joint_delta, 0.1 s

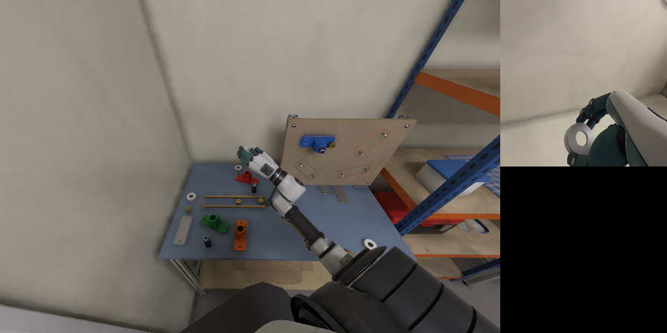R joints -3 28 100 -18 29 2, 522 -289 1144, 100 0 -1, 1 71 71, 39, tips 15 19 124, 25 72 125, 5 73 125, -10 43 56, -22 42 51. Torso joints 434. Base. Head -30 42. Camera 64 -47 1544, 64 -37 -67, -50 -87 0

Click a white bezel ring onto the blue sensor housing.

R500500501500499499485t503535488i498484496m500483493r500500500l501500501 B501500432
